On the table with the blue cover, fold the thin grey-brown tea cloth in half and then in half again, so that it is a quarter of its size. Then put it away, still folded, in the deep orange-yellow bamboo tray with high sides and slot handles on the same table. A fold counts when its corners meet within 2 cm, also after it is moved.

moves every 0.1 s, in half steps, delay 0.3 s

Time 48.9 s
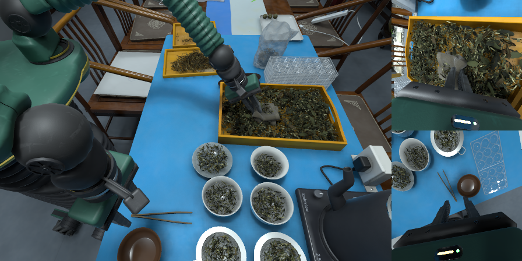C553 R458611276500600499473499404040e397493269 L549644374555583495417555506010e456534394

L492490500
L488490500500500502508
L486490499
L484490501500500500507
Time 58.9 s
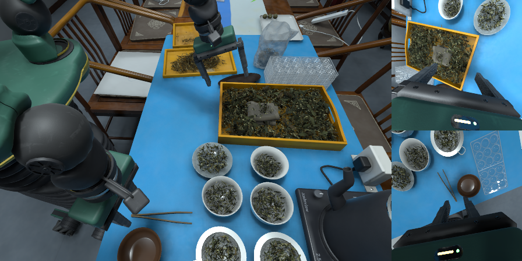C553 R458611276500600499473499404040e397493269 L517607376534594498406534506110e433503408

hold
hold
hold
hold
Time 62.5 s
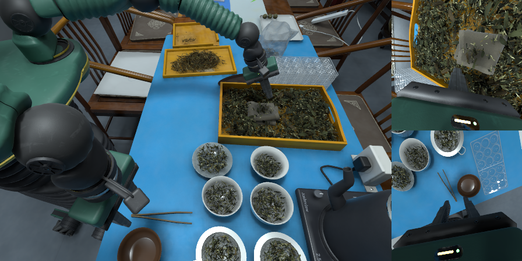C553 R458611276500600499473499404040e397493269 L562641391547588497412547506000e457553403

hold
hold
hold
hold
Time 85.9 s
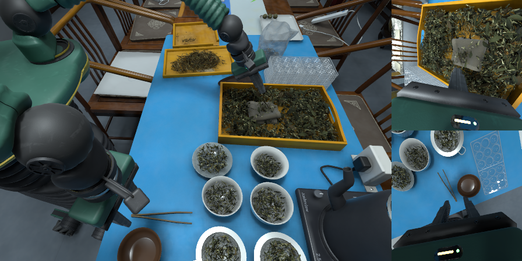C553 R458611276500600499473499404040e397493269 L553632389552585496415553506000e452533408

hold
hold
hold
hold
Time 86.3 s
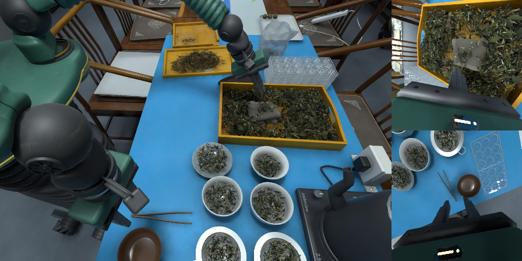C553 R458611276500600499473499404040e397493269 L553632389552585496415553506000e452533408

hold
hold
hold
hold
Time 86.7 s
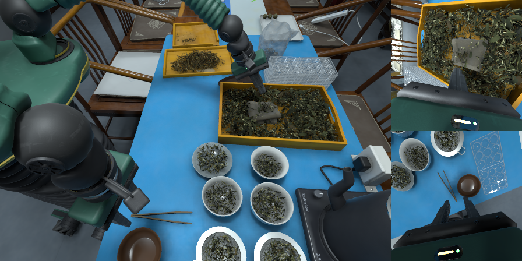C553 R458611276500600499473499404040e397493269 L553632389552585496415553506000e452533408

hold
hold
hold
hold
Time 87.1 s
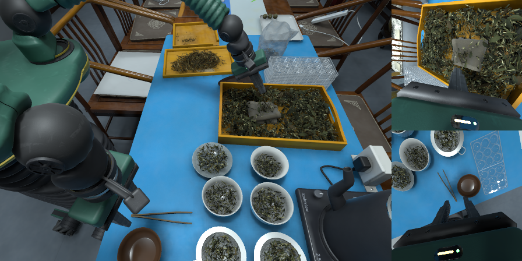C553 R458611276500600499473499404040e397493269 L553632389552585496415553506000e452533408

hold
hold
hold
hold
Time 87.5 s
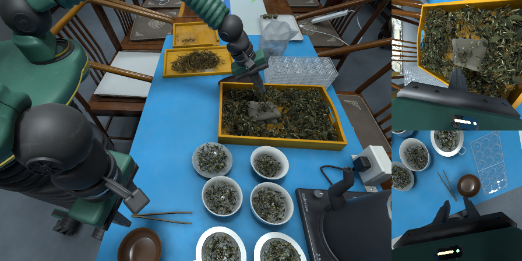C553 R458611276500600499473499404040e397493269 L553632389552585496415553506000e452533408

hold
hold
hold
hold
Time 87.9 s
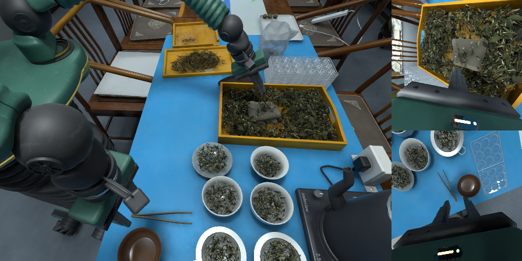C553 R458611276500600499473499404040e397493269 L553632389552585496415553506000e452533408

hold
hold
hold
hold
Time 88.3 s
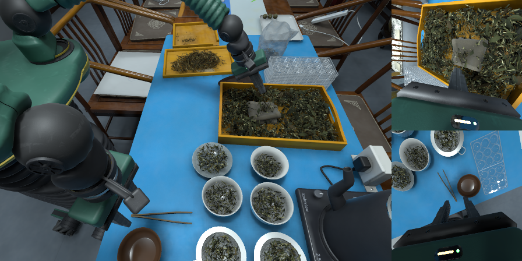C553 R458611276500600499473499404040e397493269 L553632389552585496415553506000e452533408

hold
hold
hold
hold
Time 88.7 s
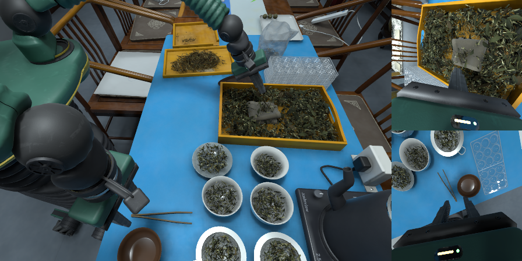C553 R458611276500600499473499404040e397493269 L553632389552585496415553506000e452533408

hold
hold
hold
hold
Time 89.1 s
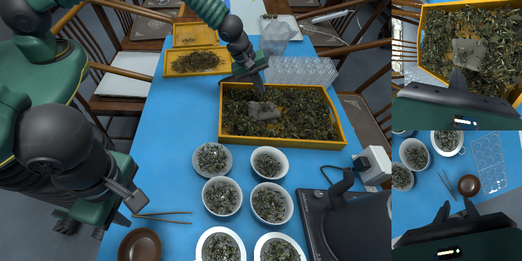C553 R458611276500600499473499404040e397493269 L553632389552585496415553506000e452533408

hold
hold
hold
hold
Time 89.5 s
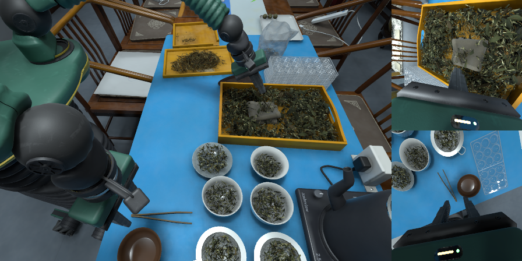C553 R458611276500600499473499404040e397493269 L553632389552585496415553506000e452533408

hold
hold
hold
hold
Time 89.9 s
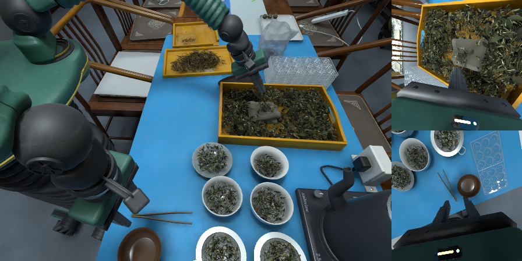C553 R458611276500600499473499404040e397493269 L553632389552585496415553506000e452533408

hold
hold
hold
hold
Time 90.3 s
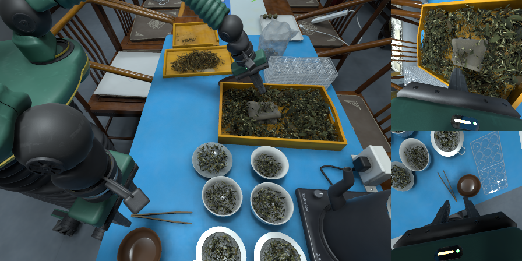C553 R458611276500600499473499404040e397493269 L553632389552585496415553506000e452533408

hold
hold
hold
hold
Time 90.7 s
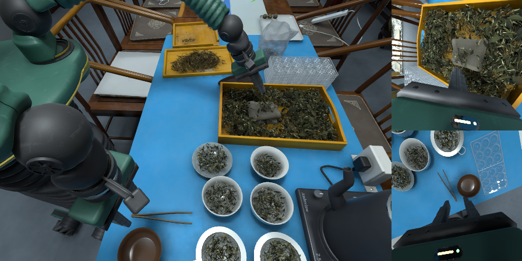C553 R458611276500600499473499404040e397493269 L553632389552585496415553506000e452533408

hold
hold
hold
hold
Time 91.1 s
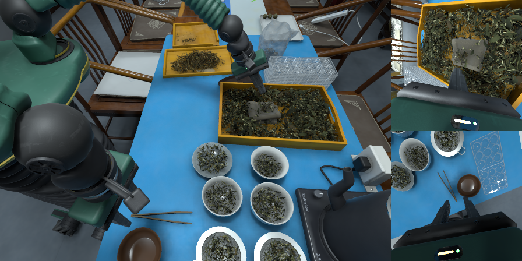C553 R458611276500600499473499404040e397493269 L553632389552585496415553506000e452533408

hold
hold
hold
hold
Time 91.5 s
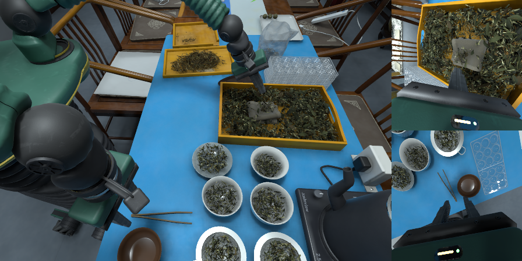C553 R458611276500600499473499404040e397493269 L553632389552585496415553506000e452533408

hold
hold
hold
hold
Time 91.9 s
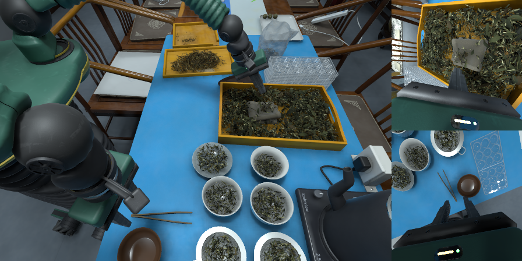C553 R458611276500600499473499404040e397493269 L553632389552585496415553506000e452533408

hold
hold
hold
hold
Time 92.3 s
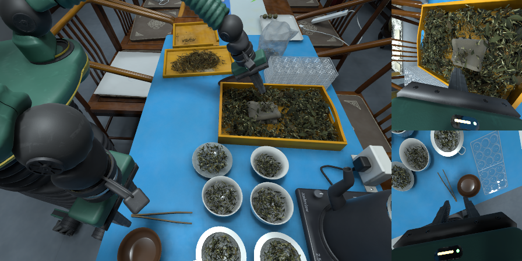C553 R458611276500600499473499404040e397493269 L553632389552585496415553506000e452533408

hold
hold
hold
hold
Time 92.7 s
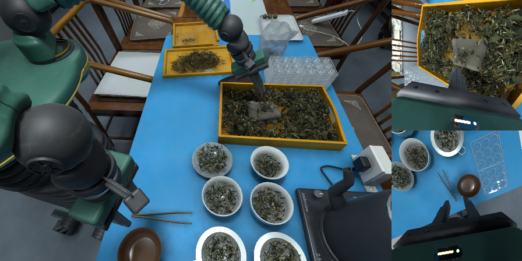C553 R458611276500600499473499404040e397493269 L553632389552585496415553506000e452533408

hold
hold
hold
hold
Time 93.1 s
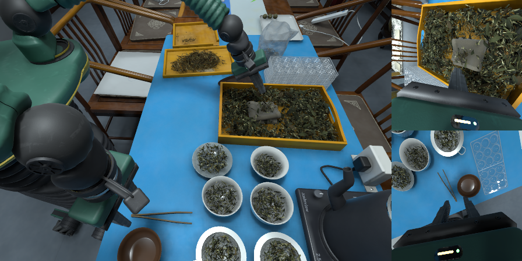C553 R458611276500600499473499404040e397493269 L553632389552585496415553506000e452533408

hold
hold
hold
hold
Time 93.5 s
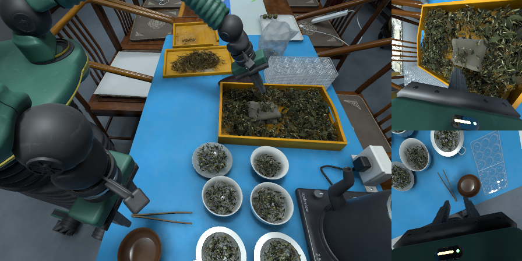C553 R458611276500600499473499404040e397493269 L553632389552585496415553506000e452533408

hold
hold
hold
hold
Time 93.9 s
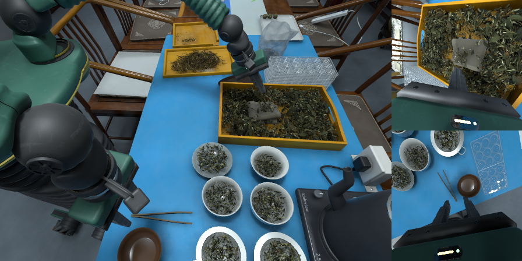C553 R458611276500600499473499404040e397493269 L553632389552585496415553506000e452533408

hold
hold
hold
hold
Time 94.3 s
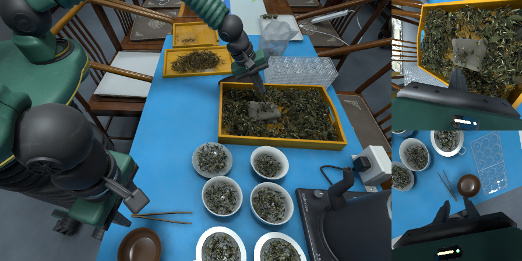C553 R458611276500600499473499404040e397493269 L553632389552585496415553506000e452533408

hold
hold
hold
hold
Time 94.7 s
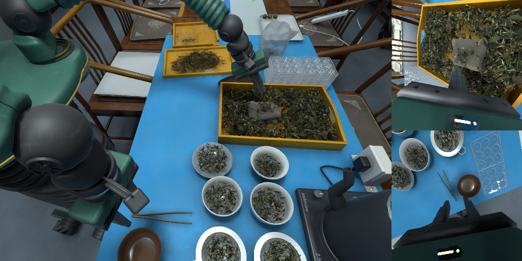C553 R458611276500600499473499404040e397493269 L553632389552585496415553506000e452533408

hold
hold
hold
hold
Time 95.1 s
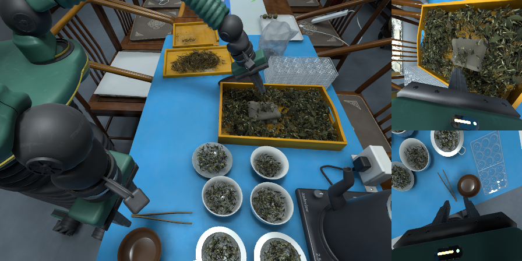C553 R458611276500600499473499404040e397493269 L553632389552585496415553506000e452533408

hold
hold
hold
hold
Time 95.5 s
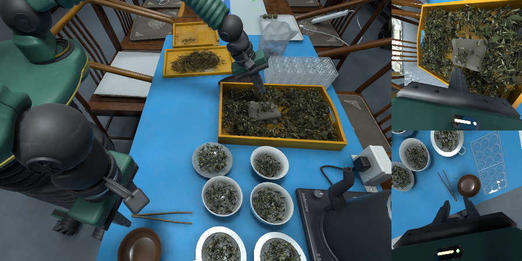C553 R458611276500600499473499404040e397493269 L553632389552585496415553506000e452533408

hold
hold
hold
hold
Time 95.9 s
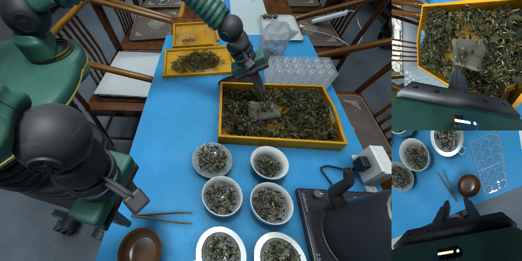C553 R458611276500600499473499404040e397493269 L553632389552585496415553506000e452533408

hold
hold
hold
hold
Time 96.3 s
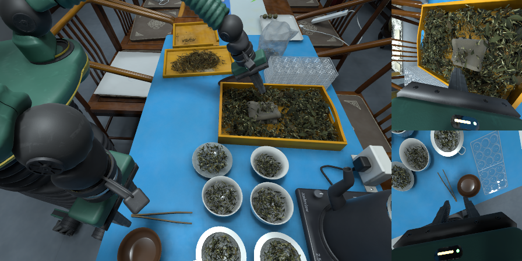C553 R458611276500600499473499404040e397493269 L553632389552585496415553506000e452533408

hold
hold
hold
hold
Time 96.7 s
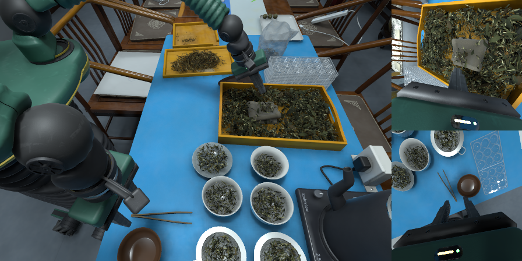C553 R458611276500600499473499404040e397493269 L553632389552585496415553506000e452533408

hold
hold
hold
hold
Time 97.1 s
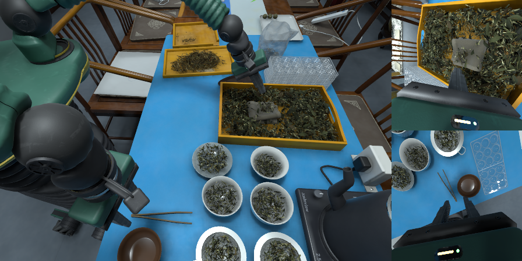C553 R458611276500600499473499404040e397493269 L553632389552585496415553506000e452533408

hold
hold
hold
hold
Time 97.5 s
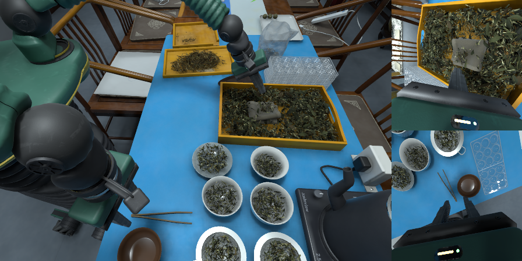C553 R458611276500600499473499404040e397493269 L553632389552585496415553506000e452533408

hold
hold
hold
hold
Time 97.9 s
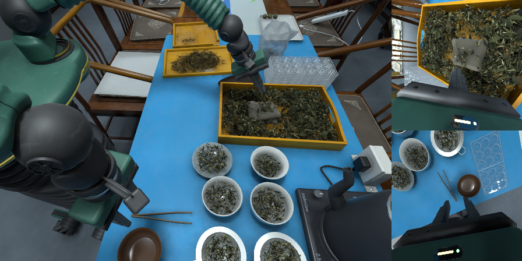C553 R458611276500600499473499404040e397493269 L553632389552585496415553506000e452533408

hold
hold
hold
hold
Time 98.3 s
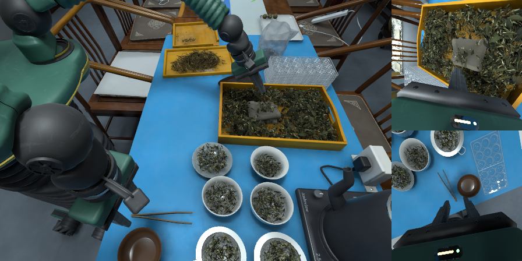C553 R458611276500600499473499404040e397493269 L553632389552585496415553506000e452533408

hold
hold
hold
hold
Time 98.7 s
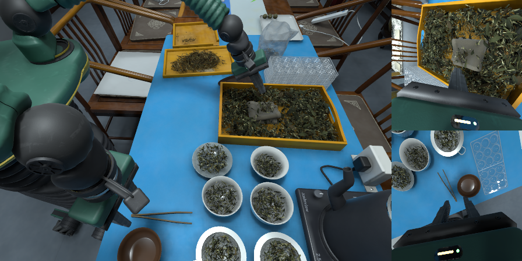C553 R458611276500600499473499404040e397493269 L553632389552585496415553506000e452533408

hold
hold
hold
hold
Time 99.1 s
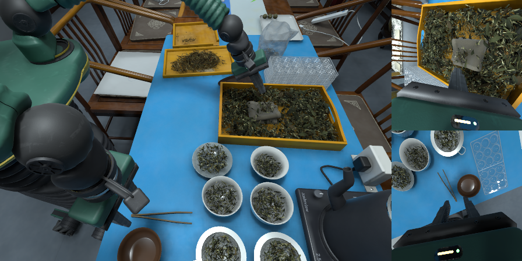C553 R458611276500600499473499404040e397493269 L553632389552585496415553506000e452533408

hold
hold
hold
hold
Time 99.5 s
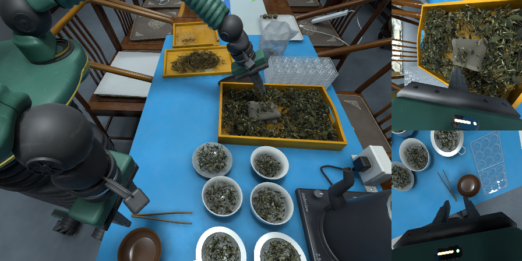C553 R458611276500600499473499404040e397493269 L553632389552585496415553506000e452533408

hold
hold
hold
hold
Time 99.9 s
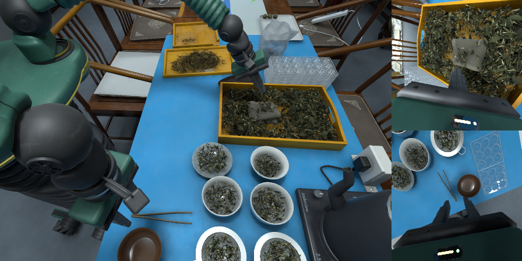C553 R458611276500600499473499404040e397493269 L553632389552585496415553506000e452533408

hold
hold
hold
hold
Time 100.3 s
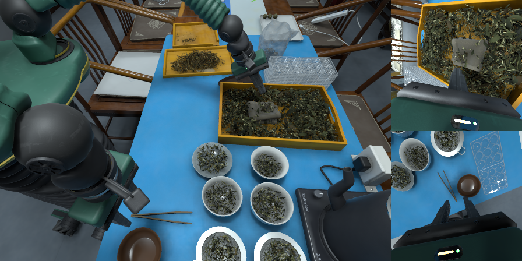C553 R458611276500600499473499404040e397493269 L553632389552585496415553506000e452533408

hold
hold
hold
hold
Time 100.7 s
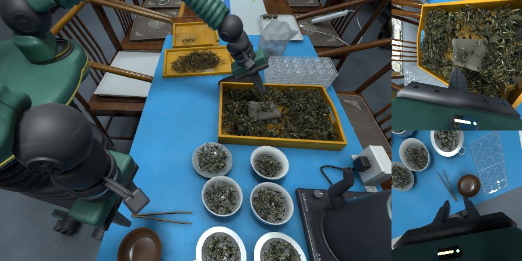C553 R458611276500600499473499404040e397493269 L553632389552585496415553506000e452533408

hold
hold
hold
hold
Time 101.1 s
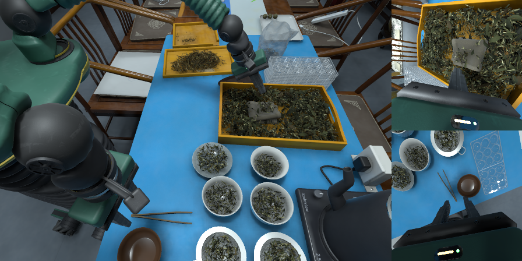C553 R458611276500600499473499404040e397493269 L553632389552585496415553506000e452533408

hold
hold
hold
hold
hold
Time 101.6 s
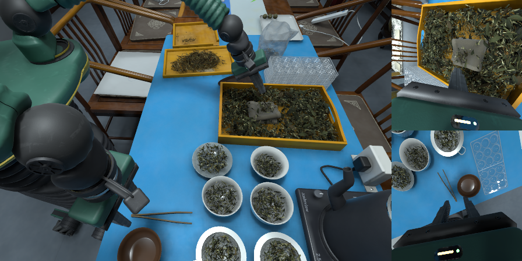C553 R458611276500600499473499404040e397493269 L553632389552585496415553506000e452533408

hold
hold
hold
hold
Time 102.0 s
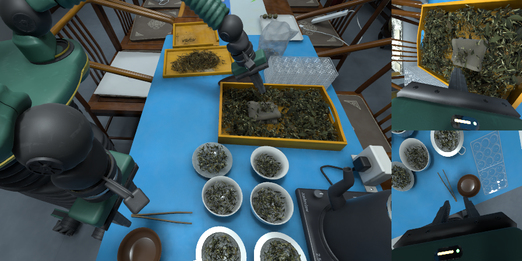C553 R458611276500600499473499404040e397493269 L553632389552585496415553506000e452533408

hold
hold
hold
hold
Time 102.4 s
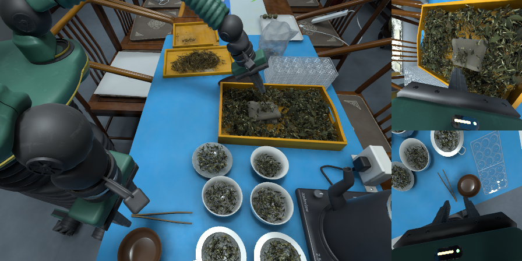C553 R458611276500600499473499404040e397493269 L553632389552585496415553506000e452533408

hold
L515500495
L535506488500500498500
L552516482499500494500
